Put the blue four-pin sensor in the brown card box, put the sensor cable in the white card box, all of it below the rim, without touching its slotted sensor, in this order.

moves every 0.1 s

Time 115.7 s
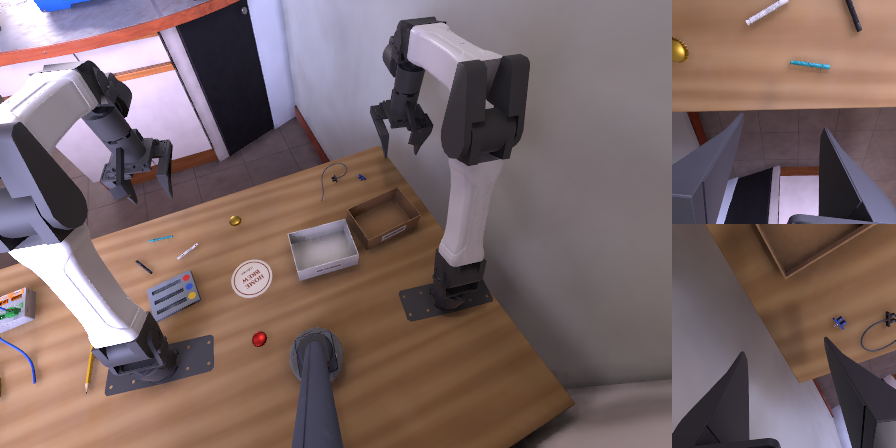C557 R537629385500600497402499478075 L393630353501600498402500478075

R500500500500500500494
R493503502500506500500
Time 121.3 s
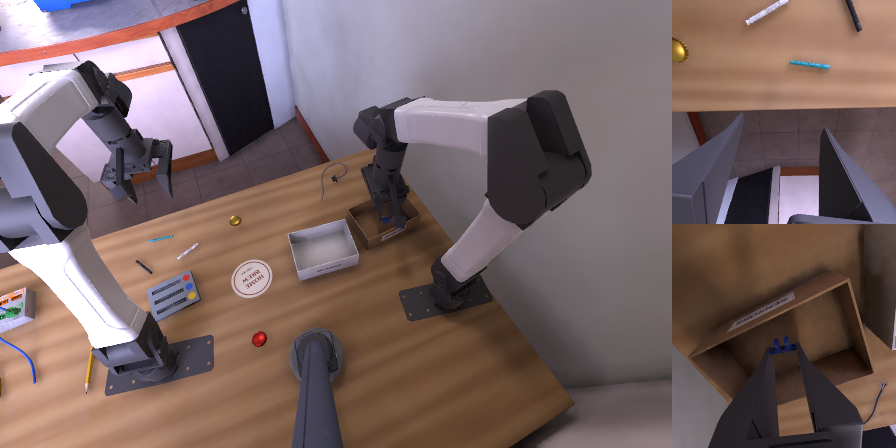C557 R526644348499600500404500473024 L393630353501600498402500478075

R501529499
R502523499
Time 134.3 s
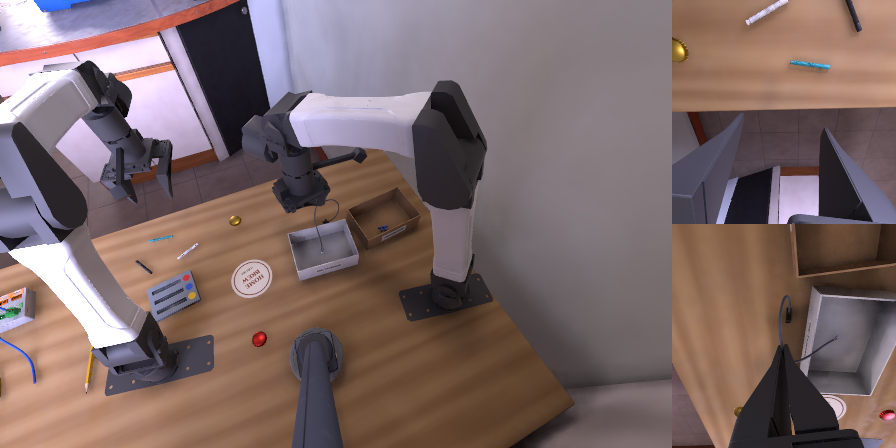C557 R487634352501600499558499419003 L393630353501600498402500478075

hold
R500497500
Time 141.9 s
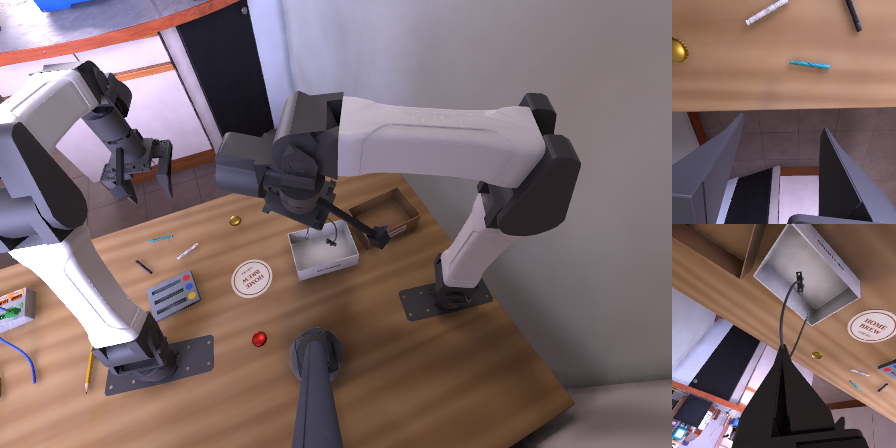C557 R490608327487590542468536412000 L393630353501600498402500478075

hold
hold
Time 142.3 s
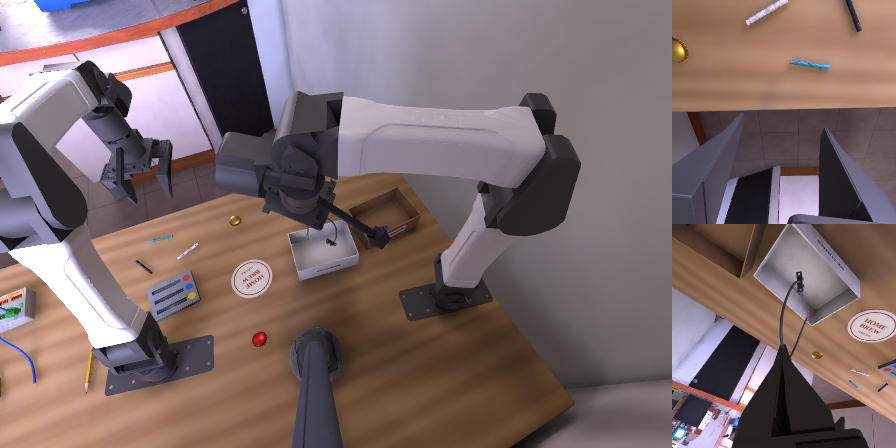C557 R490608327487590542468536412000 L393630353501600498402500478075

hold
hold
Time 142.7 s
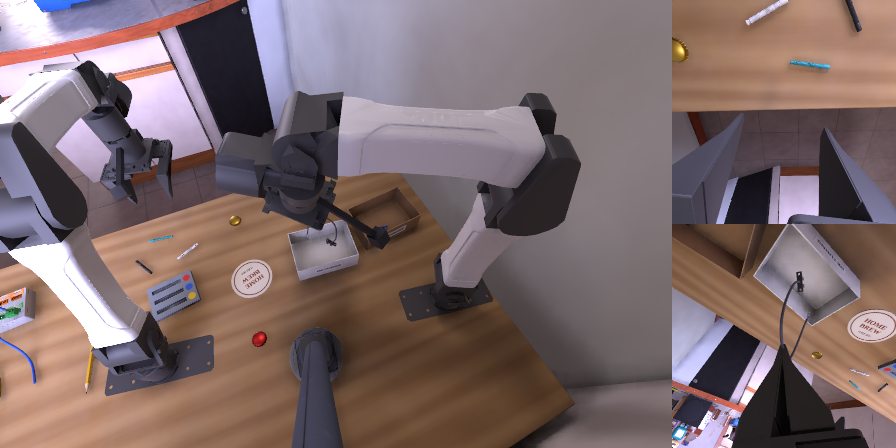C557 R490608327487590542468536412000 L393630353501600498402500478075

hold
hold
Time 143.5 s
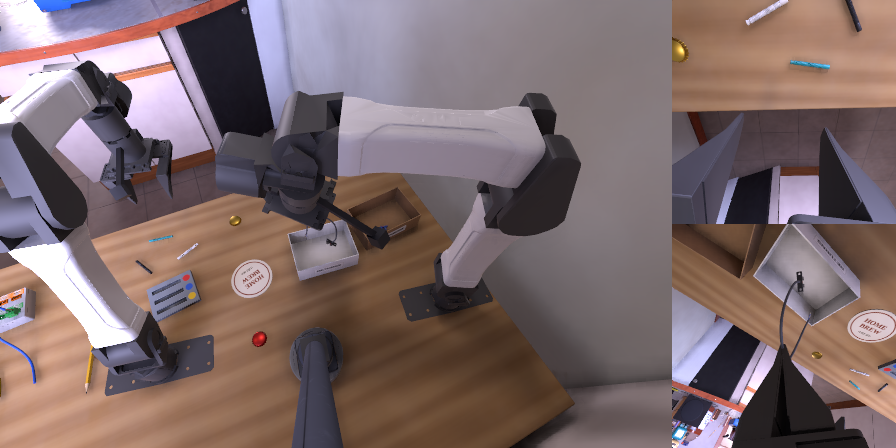C557 R490608327487590542468536412000 L393630353501600498402500478075

hold
hold
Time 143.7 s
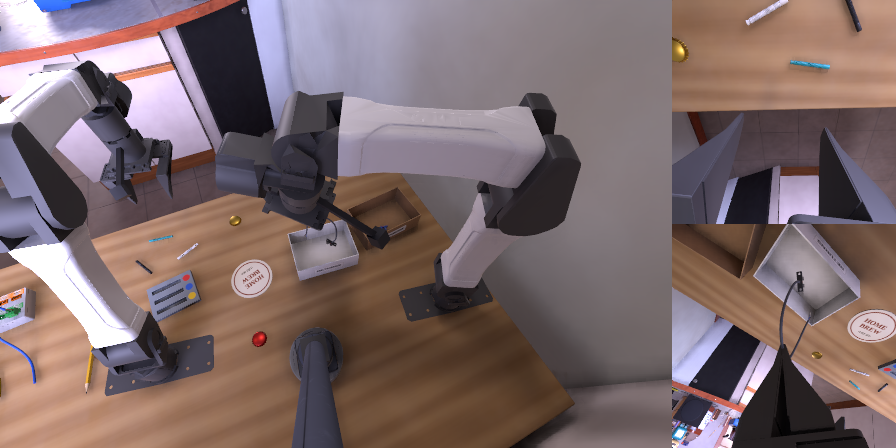C557 R490608327487590542468536412000 L393630353501600498402500478075

hold
hold
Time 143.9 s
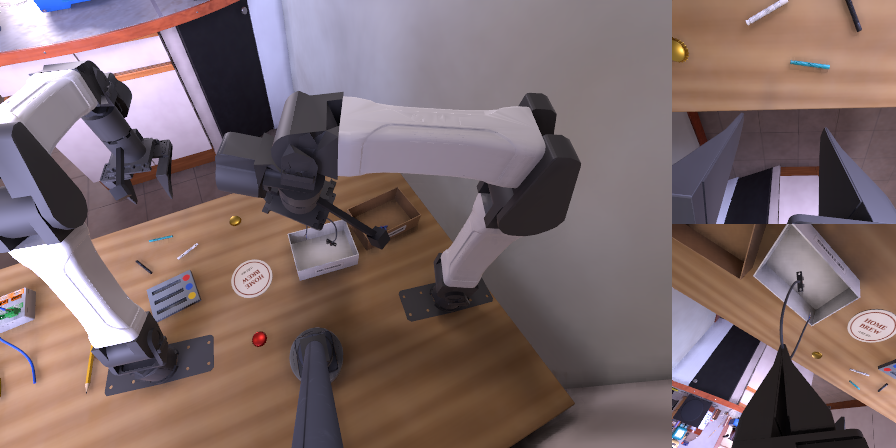C557 R490608327487590542468536412000 L393630353501600498402500478075

hold
hold
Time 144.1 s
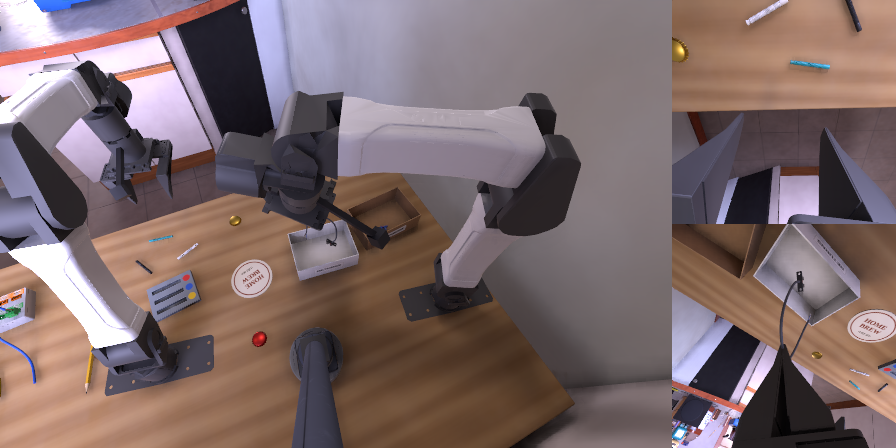C557 R490608327487590542468536412000 L393630353501600498402500478075

hold
hold
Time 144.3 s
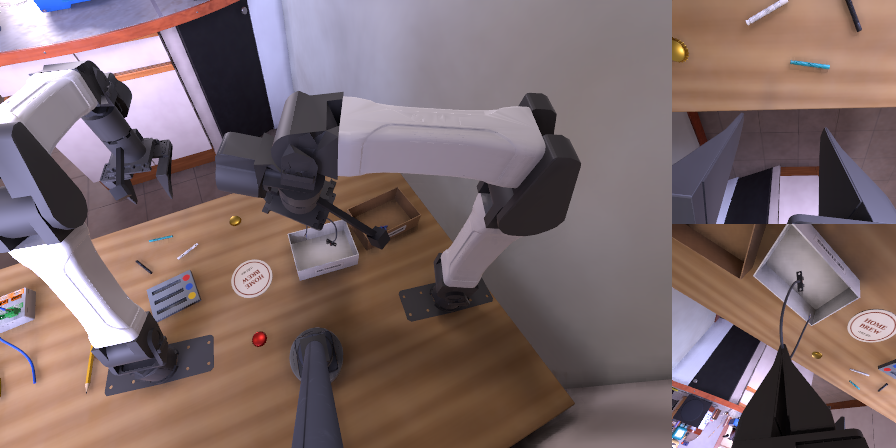C557 R490608327487590542468536412000 L393630353501600498402500478075

R506502499500494500500
R513505497500487500500
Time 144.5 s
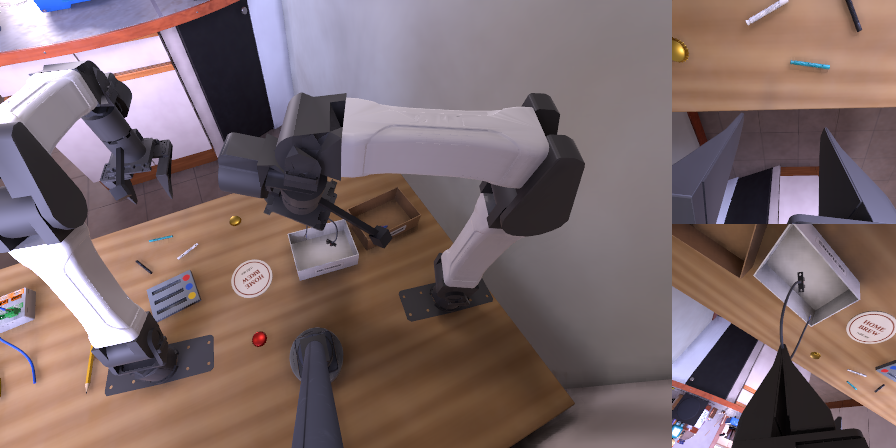C557 R491609327485590541472536411000 L393630353501600498402500478075

R517511495500479500500
R515515494500475500500
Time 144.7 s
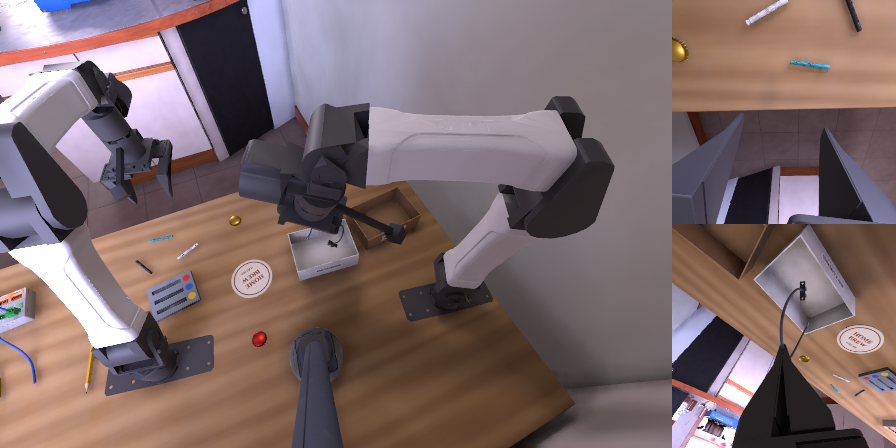C557 R493611327481590539482536409000 L393630353501600498402500478075

R511521493500478500500
R506525493500485501500
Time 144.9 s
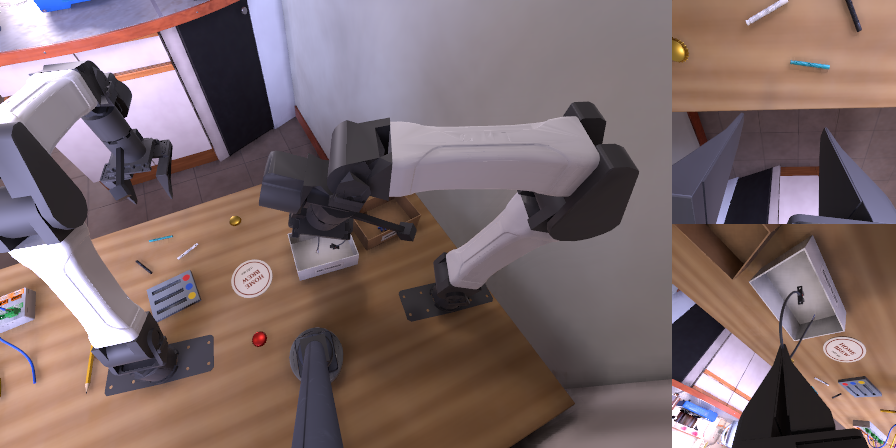C557 R496615326475590536496536407000 L393630353501600498402500478075

R501528492500491501500
R496528491
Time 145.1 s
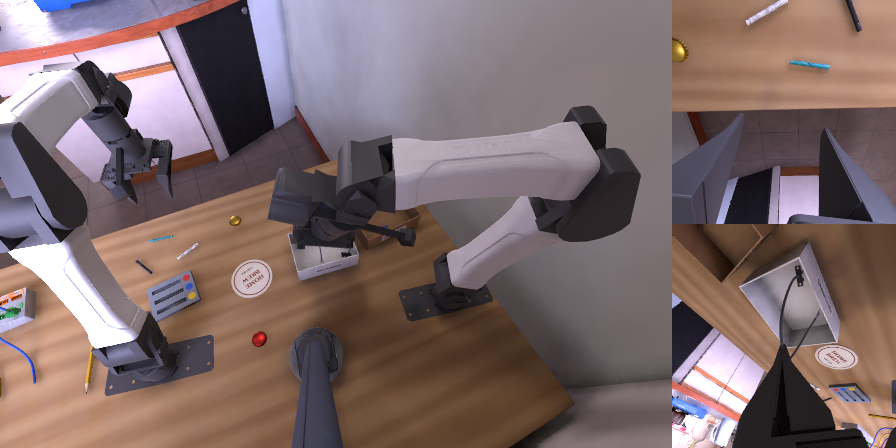C557 R496621324473590535502537407000 L393630353501600498402500478075

R488525490
R484522492499499499500
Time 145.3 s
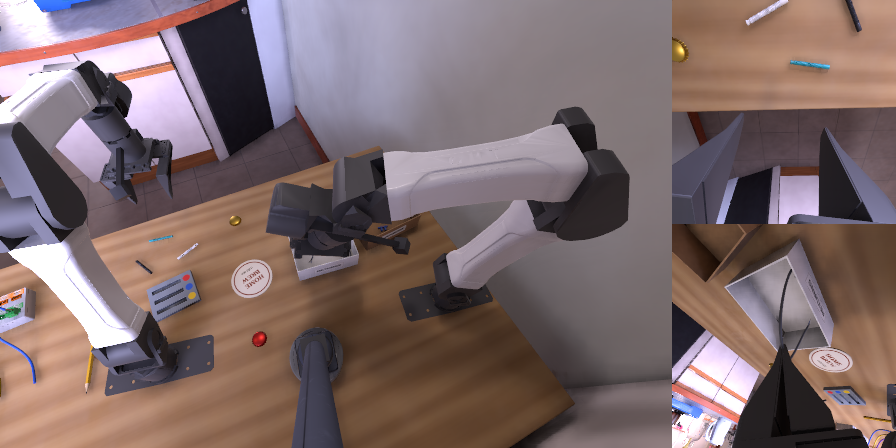C557 R493625322471590534503536407000 L393630353501600498402500478075

R485522501498499496500
R490523511495498493500
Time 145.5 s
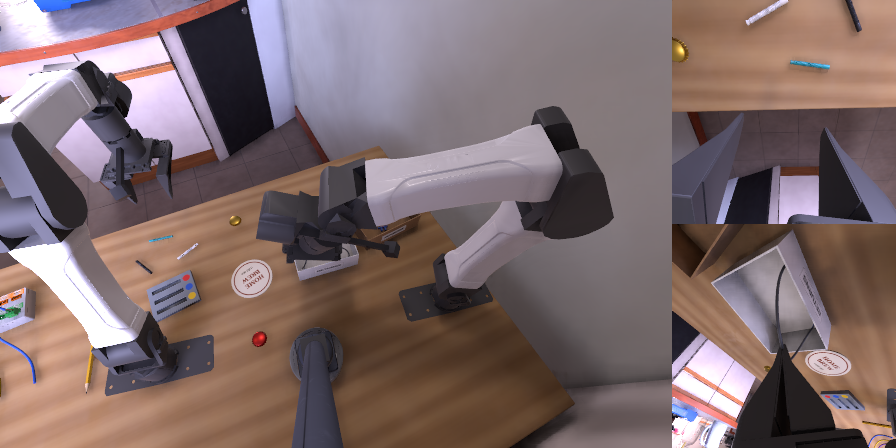C557 R490628323472590533504536407000 L393630353501600498402500478075

R491523516493497490500
R491521519491497489500
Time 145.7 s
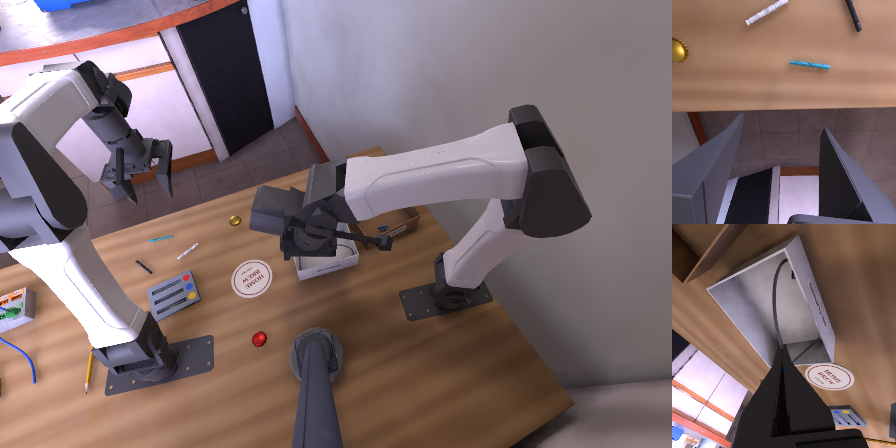C557 R489634326480594527509529405000 L393630353501600498402500478075

R489521518490496489500
R491522516490496489500
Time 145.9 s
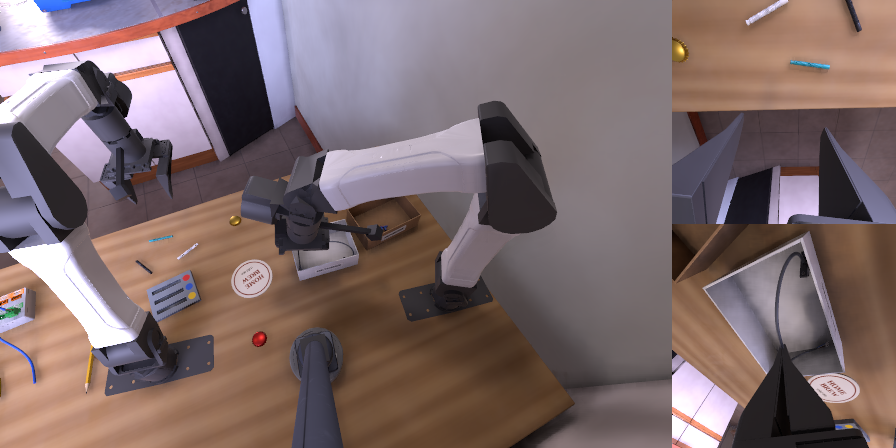C557 R487638330486597520513522403000 L393630353501600498402500478075

R493524512491496489500
R495526510492497491500
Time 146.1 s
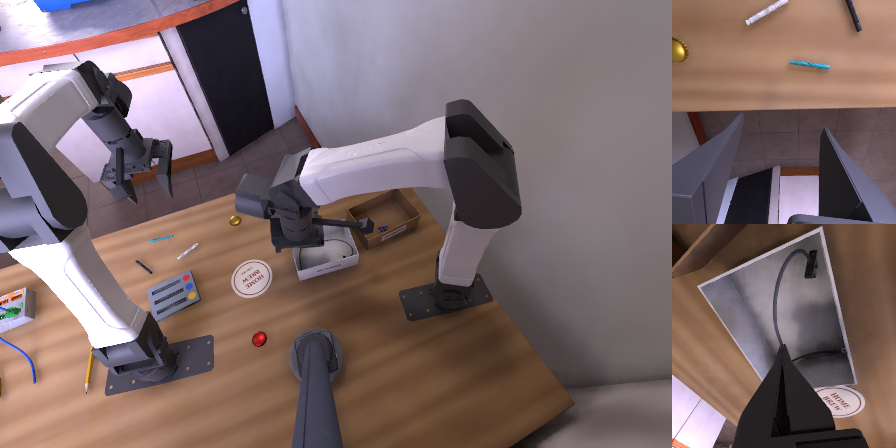C557 R485643332493599514517516403000 L393630353501600498402500478075

R496525508494498494500
R496524506496499496500
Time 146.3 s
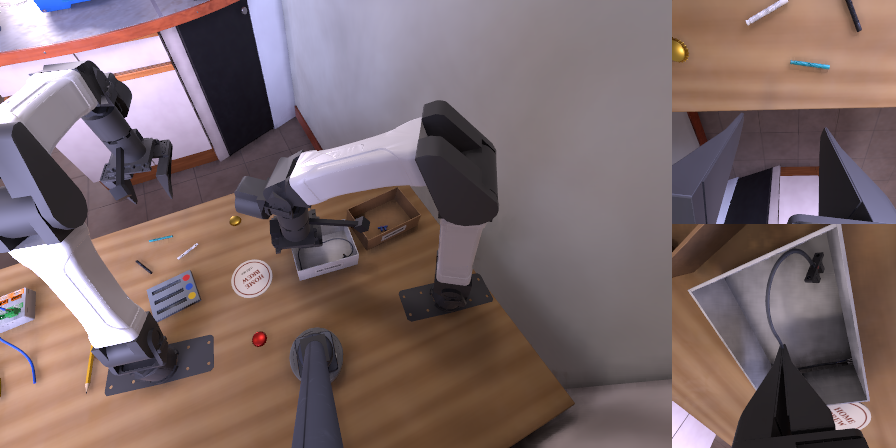C557 R485648333496599511518511402000 L393630353501600498402500478075

R495520505
R496515504499499500514
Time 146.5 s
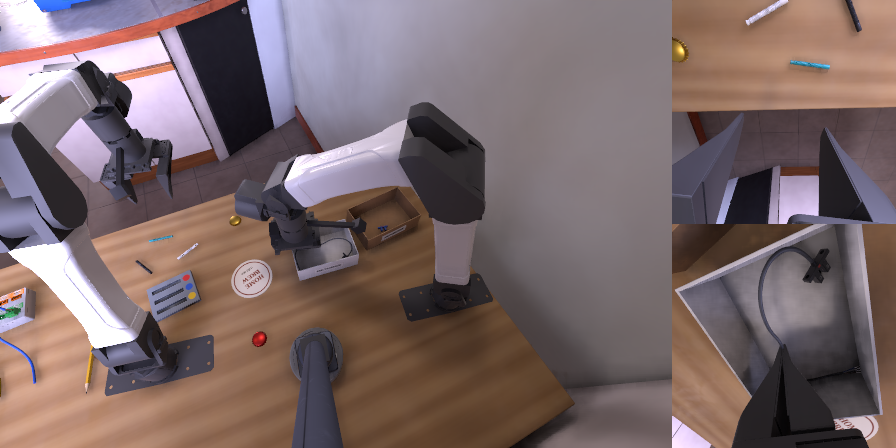C557 R485650334497599510518511402000 L393630353501600498402500478075

R498510502
hold
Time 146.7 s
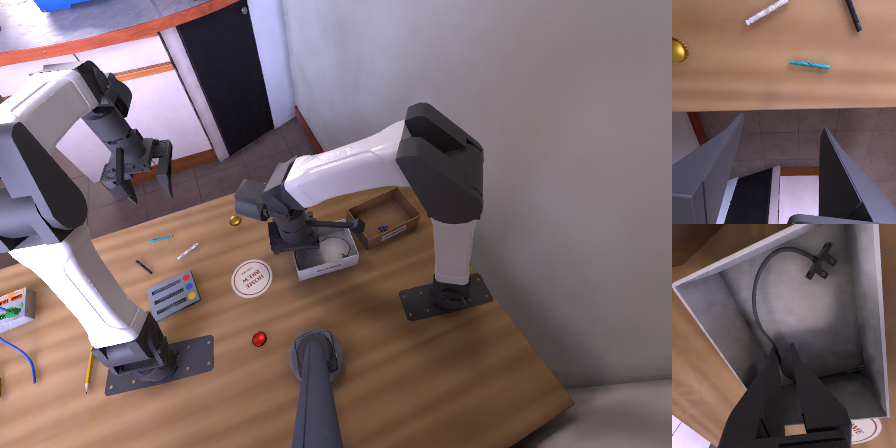C557 R484652335496599511519511402014 L393630353501600498402500478075

hold
hold
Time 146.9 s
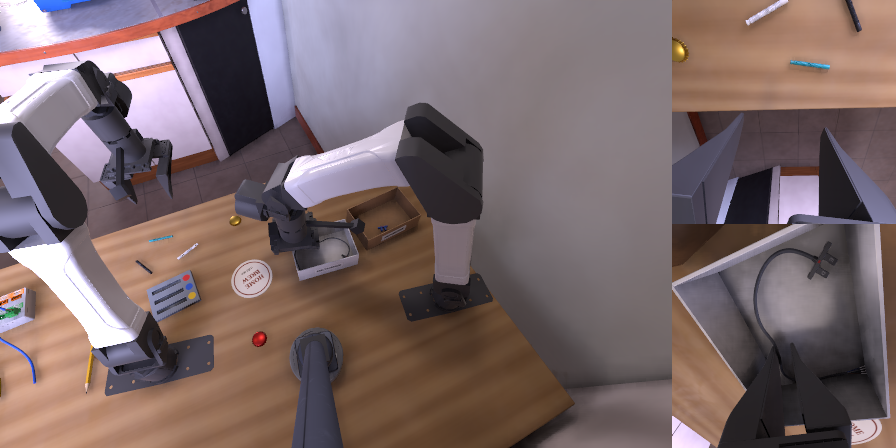C557 R484652335496599511519511402014 L393630353501600498402500478075

hold
hold
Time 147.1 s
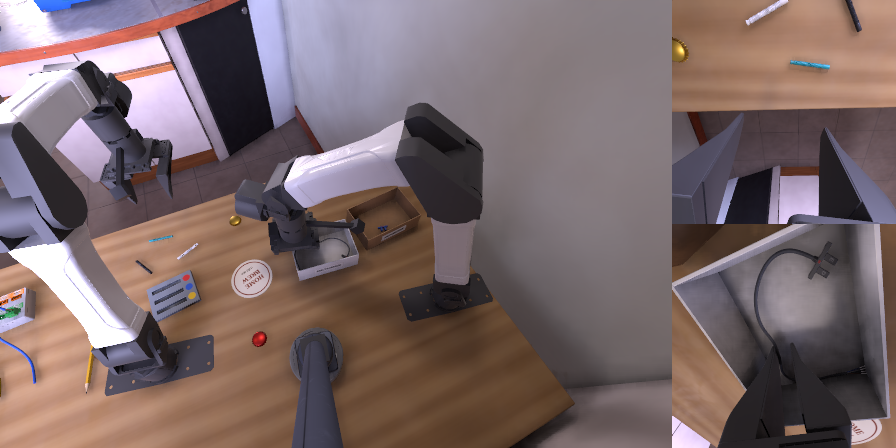C557 R484652335496599511519511402014 L393630353501600498402500478075

R502497501
R501488503
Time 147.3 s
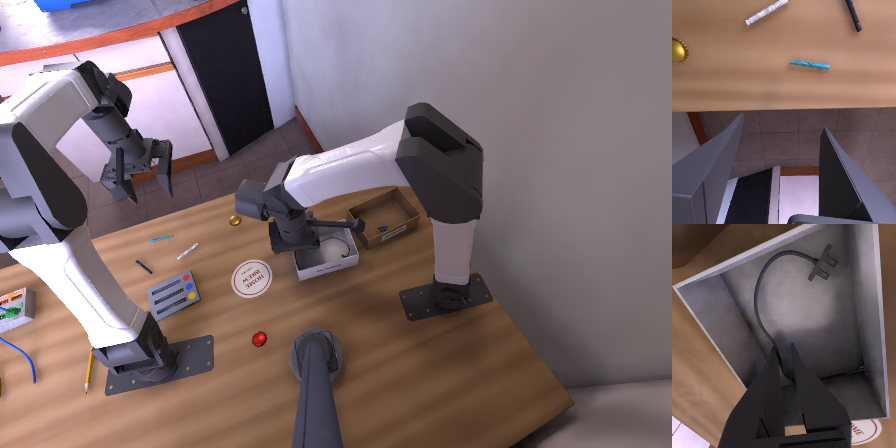C557 R484651335496599510519511402014 L393630353501600498402500478075

R499477506
R497467510500500501520
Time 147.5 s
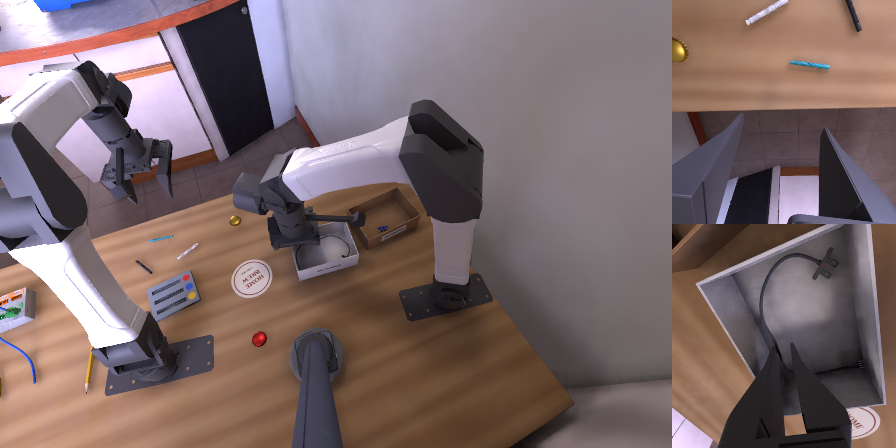C557 R484647336499600510519510402014 L393630353501600498402500478075

R501458512498500501500
R508451512496500501540
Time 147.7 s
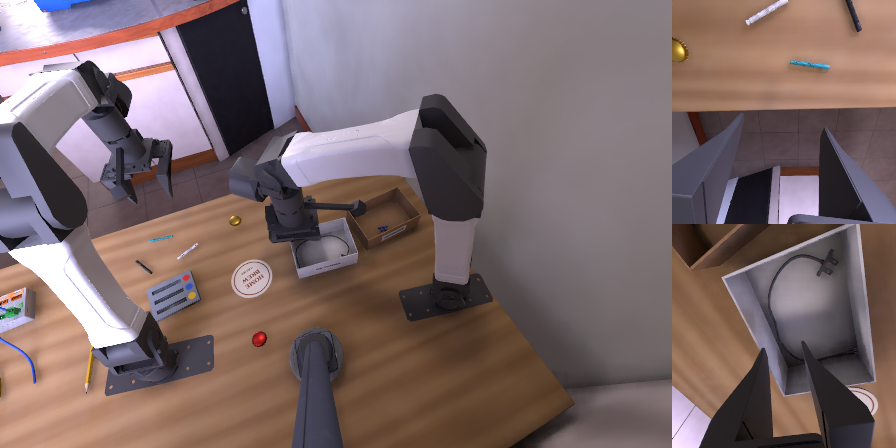C557 R485641338499600509519509402034 L393630353501600498402500478075

R512449512494500500523
R513453511494500500515
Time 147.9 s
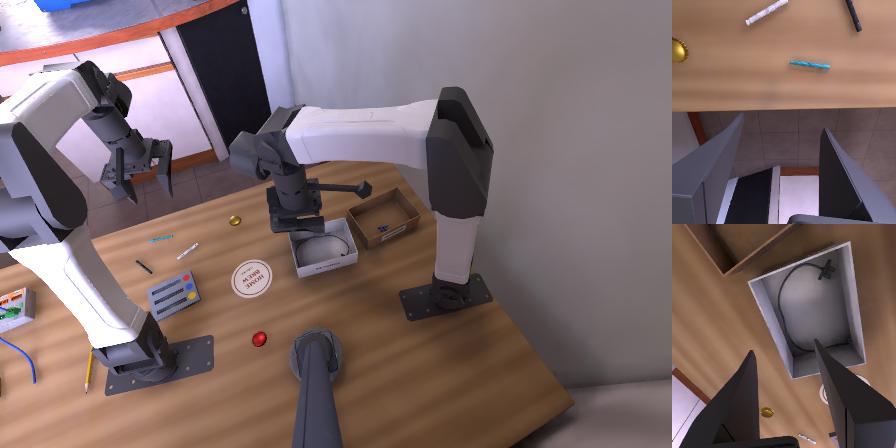C557 R487632340500600505519505402057 L393630353501600498402500478075

R512461509496499501500
R509470506498499502500
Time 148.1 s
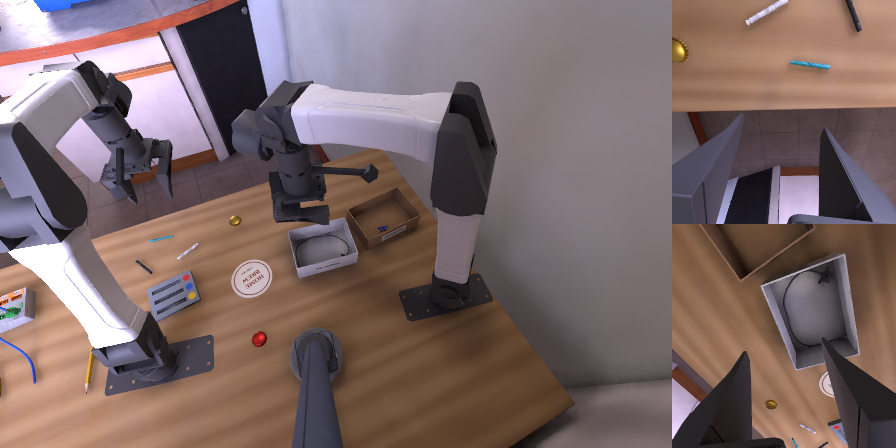C557 R490625342500600502519502402070 L393630353501600498402500478075

R505480503
hold
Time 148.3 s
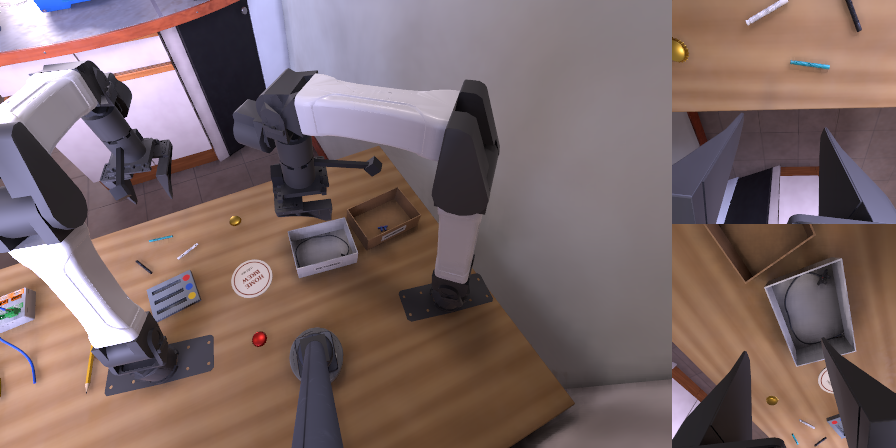C557 R491621343500600501519501402070 L393630353501600498402500478075

R501494501
hold
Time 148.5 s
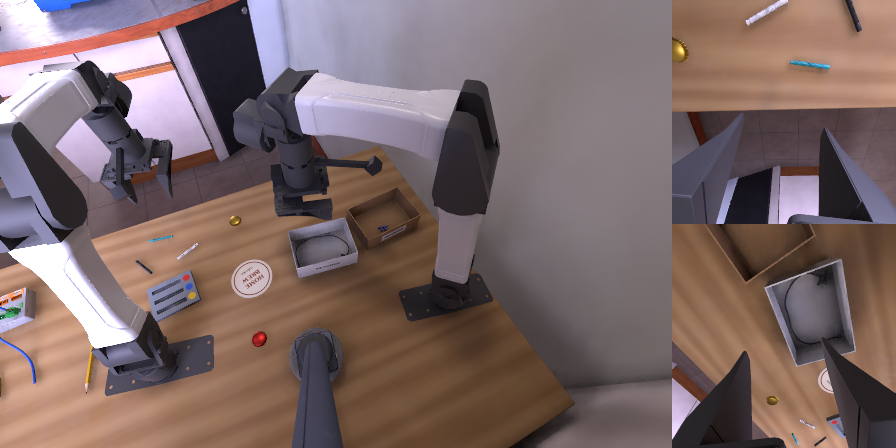C557 R491621343500600501519501402070 L393630353501600498402500478075

hold
hold
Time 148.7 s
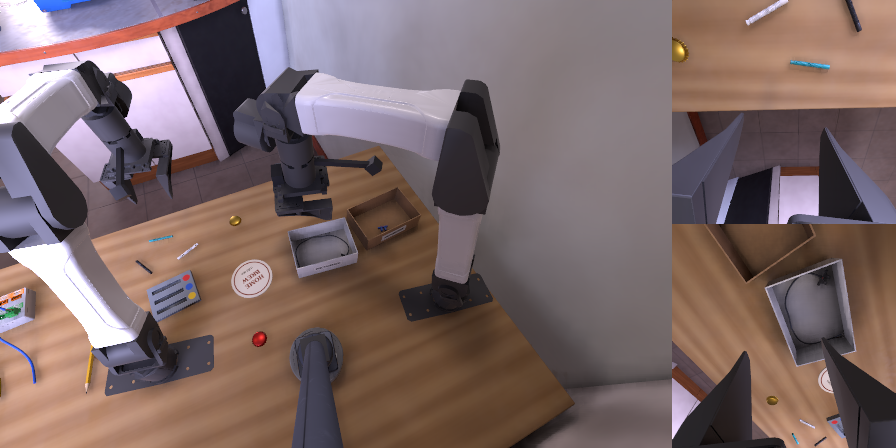C557 R491621343500600501519501402070 L393630353501600498402500478075

hold
hold
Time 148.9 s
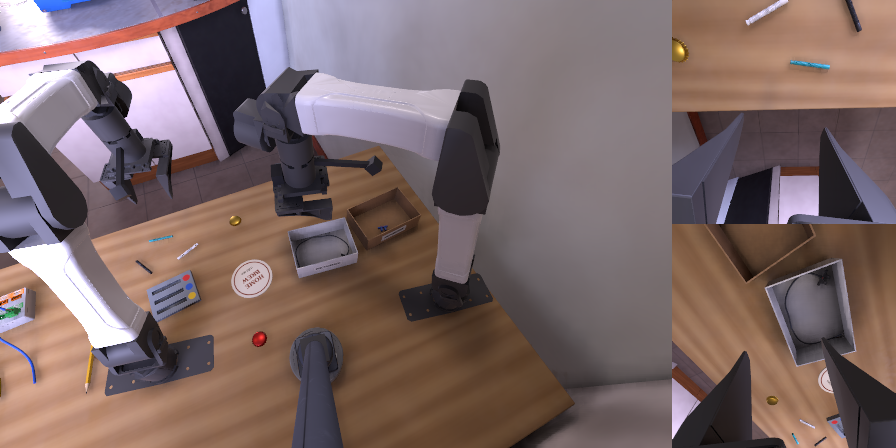C557 R491621343500600501519501402070 L393630353501600498402500478075

hold
hold
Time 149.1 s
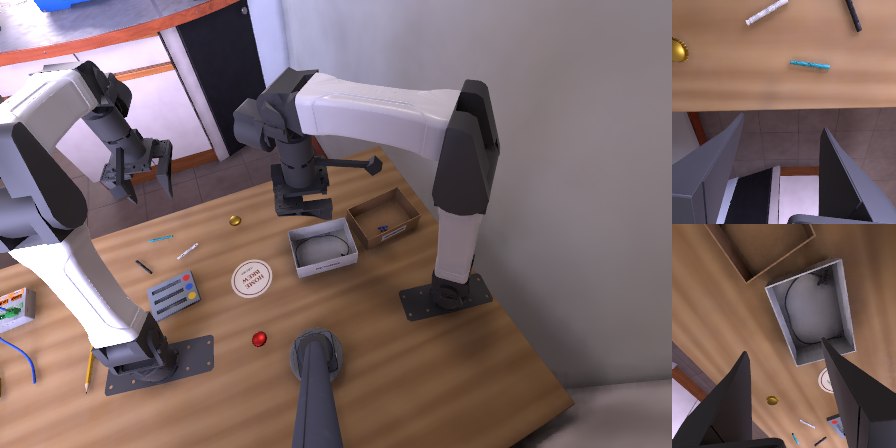C557 R491621343500600501519501402070 L393630353501600498402500478075

hold
hold
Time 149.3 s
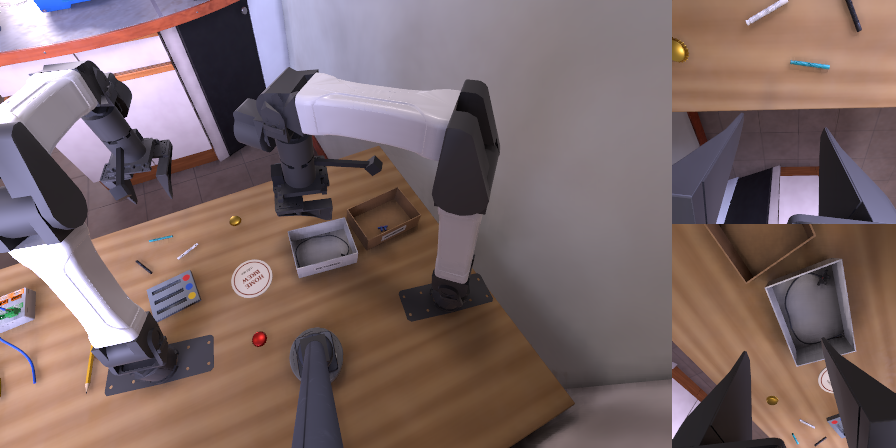C557 R491621343500600501519501402070 L393630353501600498402500478075

hold
hold
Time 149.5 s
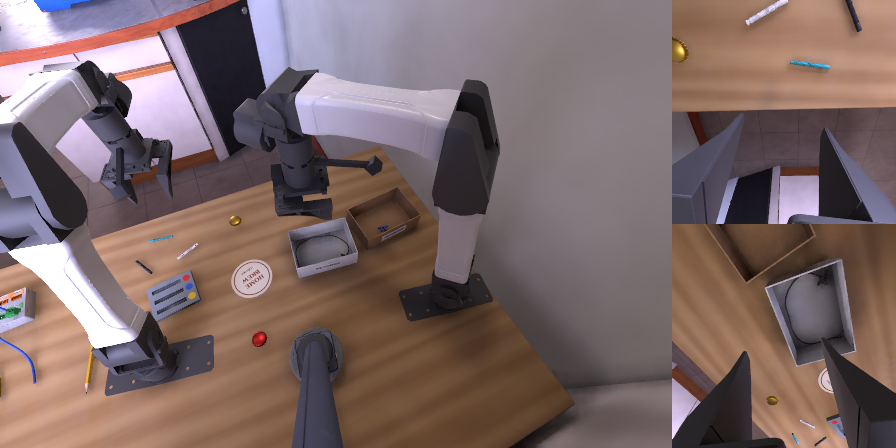C557 R491621343500600501519501402070 L393630353501600498402500478075

hold
